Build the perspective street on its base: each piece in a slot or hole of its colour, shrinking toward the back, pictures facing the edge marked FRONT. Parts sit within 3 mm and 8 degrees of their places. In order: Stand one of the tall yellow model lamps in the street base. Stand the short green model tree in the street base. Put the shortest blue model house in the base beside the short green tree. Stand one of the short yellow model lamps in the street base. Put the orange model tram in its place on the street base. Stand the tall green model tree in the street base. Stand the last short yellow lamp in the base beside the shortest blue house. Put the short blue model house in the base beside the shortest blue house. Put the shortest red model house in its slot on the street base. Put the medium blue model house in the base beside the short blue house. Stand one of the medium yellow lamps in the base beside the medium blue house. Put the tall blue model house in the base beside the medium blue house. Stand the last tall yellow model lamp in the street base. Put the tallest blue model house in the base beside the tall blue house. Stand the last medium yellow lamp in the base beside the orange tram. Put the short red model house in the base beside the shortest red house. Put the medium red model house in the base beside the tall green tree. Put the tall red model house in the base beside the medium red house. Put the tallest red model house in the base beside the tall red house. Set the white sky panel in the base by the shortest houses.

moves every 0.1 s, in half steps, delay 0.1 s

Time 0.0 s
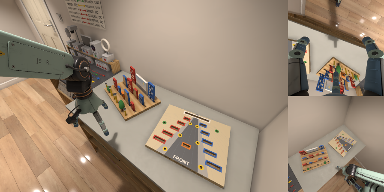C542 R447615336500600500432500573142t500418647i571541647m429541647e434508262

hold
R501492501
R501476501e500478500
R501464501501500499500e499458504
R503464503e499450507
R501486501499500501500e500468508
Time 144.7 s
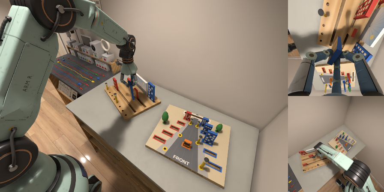C542 R480621407500600501595500531009t500483646i507508643m493508642e442516343

R589458422498562501500
R592464423498566501500
R593470421500566500500
R594476419500566500500
R595480417498568501500
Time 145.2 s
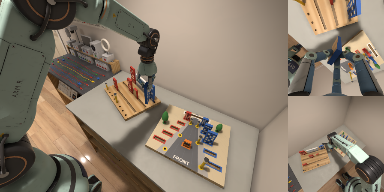C542 R505611385498600501595502470009t500483646i507508643m493508642e450511330

R598484418498568501500
R596486419500568500500
R595488417499568498500
R597492416499568498500
R595496417500566500500
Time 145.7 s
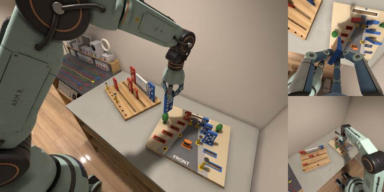C542 R532607362498600502557503418009t500483646i507508643m493508642e461513321

R598502418500568500500
R597508416500568500500
R594516419500566497500
R593526421500566497500
R590542421499564498500
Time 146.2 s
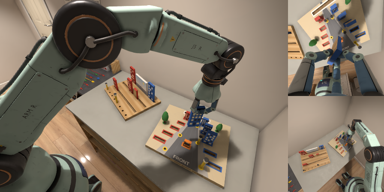C542 R558609339500600504496504400009t500483646i507508643m493508642e476523313

R586560428499560498500
R570578440500550497500
R551594458500536497500
R529588476499520498500
R514564491499508498500
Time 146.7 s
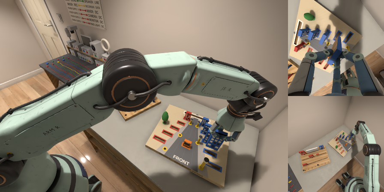C542 R577629323502600504452504413009t500483646i507508643m493508642e492543305

R503538497
R500518500502500499500
R498508501
hold
hold
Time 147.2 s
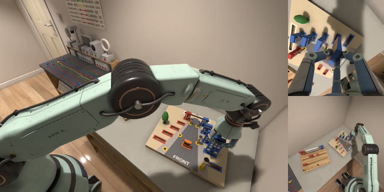C542 R578636322502600504450505414009t500483646i507508643m493508642e495549305

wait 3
R500502500
R502504499
R502506499503500500500
R502506499
R502508499503500500500
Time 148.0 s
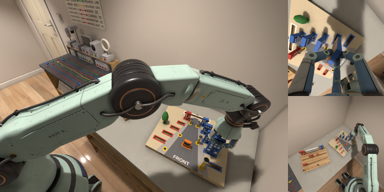C542 R578637322502600505450505414009t500483646i507508643m493508642e495549305

R501510502
R500510500501500502500
R500508500
R500506500
R500508500
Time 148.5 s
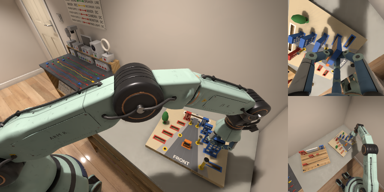C542 R578640322501600506450506414009t500483646i507508643m493508642e496551304

R500510500
R500510500
R500510500
R500510500
R500508500
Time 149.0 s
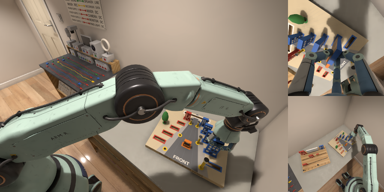C542 R578642322501600506450506414009t500483646i507508643m493508642e496552304

hold
hold
Rt500511495i495494496m504494497
Rt500502498i504498501m496499501
Rt500493500i513504503m487504503
Rt500491501i516506504m484506504
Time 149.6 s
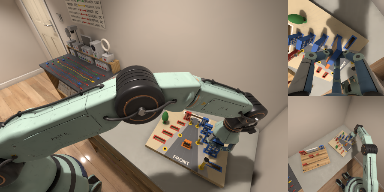C542 R578643322501600506450506414012t500481646i508508643m492508643e496552304

Rt500491501i516506503m485506503
Rt500495501i508503502m493503502
Rt500499500i503501501
hold
Ri499500500
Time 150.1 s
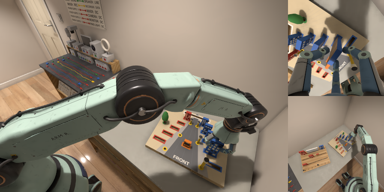C542 R578643322501600506450506414040t500472647i524514647m476514647e496553304

hold
R500490500
R498474501
R489454509500498500500
R469434522500494500500
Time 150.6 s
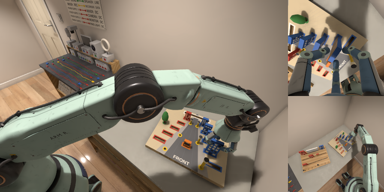C542 R578639322502600506450506414039t500473647i524514647m476514647e496551304

R445430540500490500500
R422440556498486501500
R407460566498482501500
R400476571498482501500
R397486573498482501500
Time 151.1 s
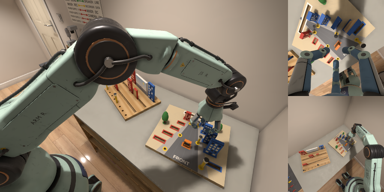C542 R562625334501600506460506409039t500473647i524514647m476514647e483530310

R397492576498480501500
R397498576498480501500
R396504575498480501500
R397508573498482501500
R397510573498482501500
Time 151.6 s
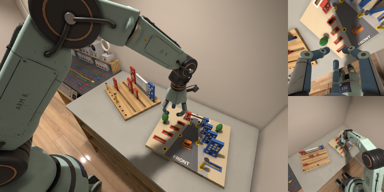C542 R533623355501600504477504403039t500473647i524514647m476514647e466516319

R399510575498480501500
R399512575498480501500
R396514575500482503500
R397516573500482503500
R400516574500482500500
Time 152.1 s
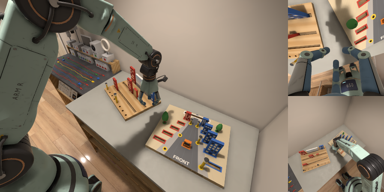C542 R505627375500600502495502400039t500473647i524514647m476514647e453511328

R400516574500482500500
R397516573498480501500
R399518572498480501500
R400520574500482500500
R402522572500482500500
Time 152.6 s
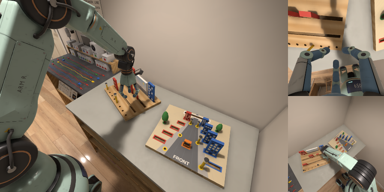C542 R474632398500600501515501401039t500473647i524514647m476514647e443512338

R402522570500482500500
R407526566500482500500
R423526555500486500500
R453524534501492502500
R475520517501496502500
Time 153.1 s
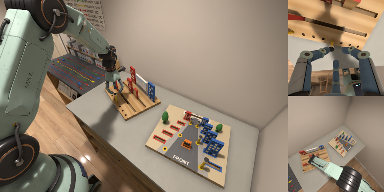C542 R451638414501600500529499404039t500473647i524514647m476514647e433519350

R492512506
R500506503
hold
hold
hold
hold
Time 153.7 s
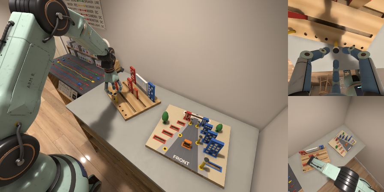C542 R448641416500600500530500405039t500473647i524514647m476514647e432521353

hold
R499514498t500503499i496498498m504498498
R499526498502500499500t500507498i491495497m509495497
R499530498t500503499i496498499m504498499
R499528498t500506498i493496497m507496497
R500524500t500497502i504502502m496502502
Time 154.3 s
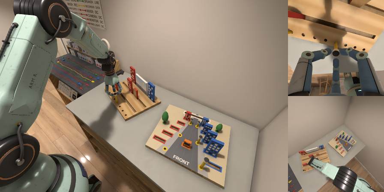C542 R448645416501600501530501405027t500478645i518510645m482511645e432523354

R500514500t500497502
R500506500i505503502m495503502
hold
Rt500499500
hold
Rt500507500i495497500m505497500
Rt500513500i490494500m510494500
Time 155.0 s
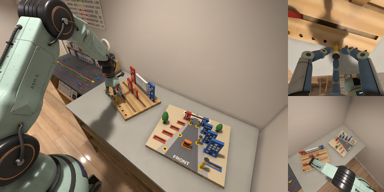C542 R448649416501600501530501405034t500475647i521513647m478513646e432525356

Ri490494500m510494500
Ri495497500m505497500
Rt500503498i497498498m503498498
Rt500508496i491495495m509495495
Rt500512493i485491491m515492491
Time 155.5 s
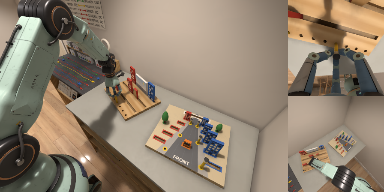C542 R448649416501600501530501405016t500486647i514508647m485508647e432525356

Rt500513493i483490490m516491490
R500498500
R500484500
R503466497
R510450487501498502500
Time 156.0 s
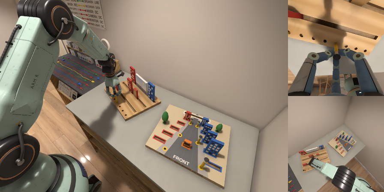C542 R448648416501600501530501405013t500487646i514508647m487508646e432524355

R523442471
R545446448500496500500
R565458424497494500500
R574470411498494501500
R578482408498494501500
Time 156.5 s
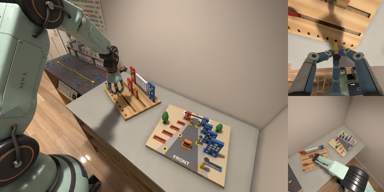C542 R457634405500600501533501406013t500487646i514508647m487508646e435513343

R578490406499492498500
R576496407499492498500
R578500408497494500500
R578502408497494500500
R578504408499494498500
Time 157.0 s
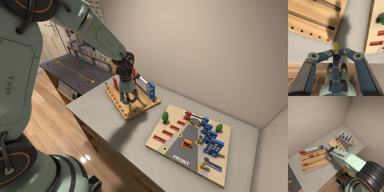C542 R477631381500600501539501408013t500487646i514508647m487508646e443507330

R579506407500494500500
R578508406498494501500
R579510407499492498500
R576512410499492498500
R576516410499494498500
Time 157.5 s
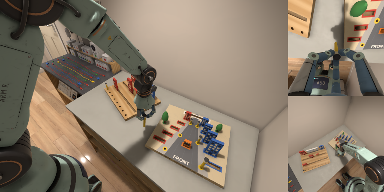C542 R498633356499600501544501410013t500487646i514508647m487508646e452506319

R573522415499494498500
R566526423499494498500
R544528446
R523526471
R508516491
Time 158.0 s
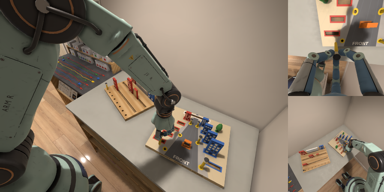C542 R518639333499600501550501413013t500487646i514508647m487508646e464511312

R502510499
Rt500512494i483491489m515491491
hold
R500500500
hold
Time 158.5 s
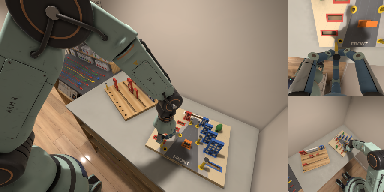C542 R519642331500600500550500413013t500487646i513508646m486508646e466513312

hold
R503500500
R506502498499500498500
R510504497
R510504497
R510504497499500498500
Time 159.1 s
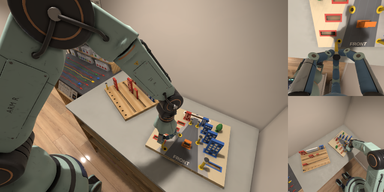C542 R521642330501600500550500413013t500487646i513508646m486508646e467514312

R509504498
R509504498
R509506498500500497500
R506506498
R503506497
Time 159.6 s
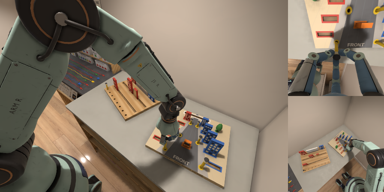C542 R523644329502600499550499413013t500487646i513508646m486508646e468515313

R502508499
R500510500
R498510501
R500500500
hold
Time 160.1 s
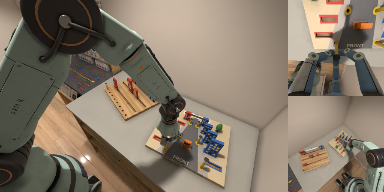C542 R524645329503600500550498413013t500487646i513508646m486508646e469516313

hold
hold
hold
hold
R500494500
R497488500
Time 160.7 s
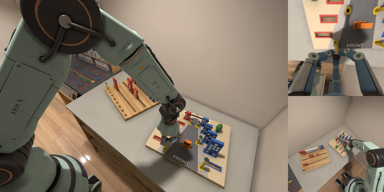C542 R524645329503600499550498413013t500487646i513508646m486508646e469516313

R490490500
R482494500498500501500i484491491m516492491
R479492499
R480490501
R487492500
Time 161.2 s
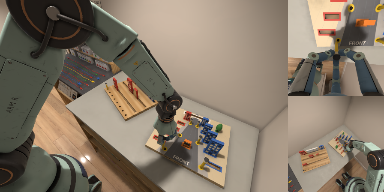C542 R520642329502600499550498413013t500487646i513508646m487508646e466513312

hold
hold
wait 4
R503502500
R507502499
R510502500501498502500
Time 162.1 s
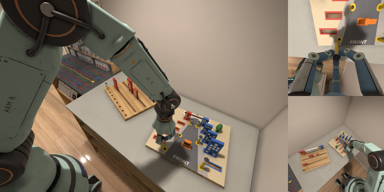C542 R519642329502600499550498413013t500487646i513508646m487508646e465512312

R510504500
R510504500
R508504501
R508504501
R510506500503500500500
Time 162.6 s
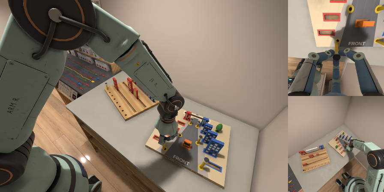C542 R522642329501600499550499414013t500487646i513508646m487508646e467514312

R510506500
R508506501
R504506502
R500506500
R500508500
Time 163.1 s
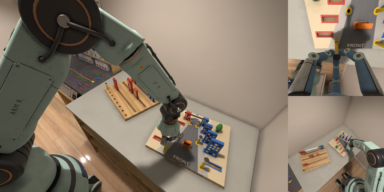C542 R524644329501600501550500414013t500487646i513508646m487508646e469515312

R502510499
R500510500
R500510500
R500510500
R500510500
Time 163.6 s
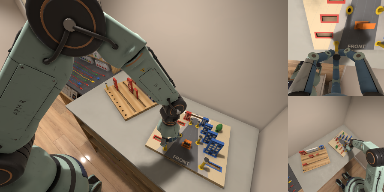C542 R524647329501600501550500414013t500487646i513508646m487508646e471517313

R500508500
hold
R500500500
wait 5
Rt500507497i490494495m510495495
Rt500501499i498499499m502499499
Rt500498500i501501500m499501500
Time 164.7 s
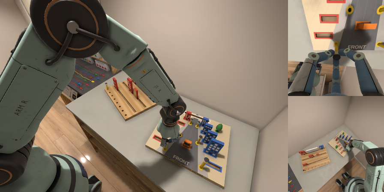C542 R524648329501600501550500414014t500487646i514508646m486508646e471517313

Rt500496500i503502500m497502500
Rt500491500i507504500m493504500
Rt500490500i508505500m492505500
Rt500493500i505502500m495502500
hold
